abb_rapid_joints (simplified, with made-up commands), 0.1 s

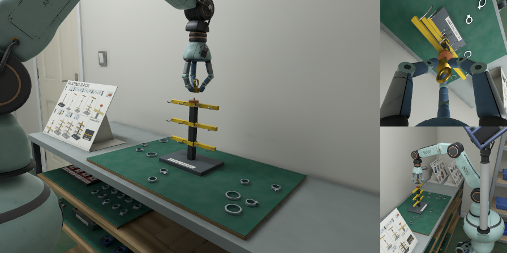R joints 6 22 79 1 70 -119, 531 -54 288, 1 0 -100, -39 92 0, 21, tips 0 -19 146, 16 9 145, -16 10 146. Torso joints 271. Base. Camera -156 -604 356, 75 62 -23, 64 -76 4
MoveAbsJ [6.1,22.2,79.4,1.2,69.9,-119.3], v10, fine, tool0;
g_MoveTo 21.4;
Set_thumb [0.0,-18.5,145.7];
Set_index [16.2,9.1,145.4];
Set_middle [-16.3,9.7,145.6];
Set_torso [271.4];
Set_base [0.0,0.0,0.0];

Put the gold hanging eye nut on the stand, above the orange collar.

MoveAbsJ [5.6,22.1,80.0,0.9,69.9,-119.2], v50, fine, tool0;
g_MoveTo 6.4;
Set_thumb [0.0,1.0,135.9];
Set_index [-6.6,-3.9,130.5];
Set_middle [6.5,-4.5,130.6];
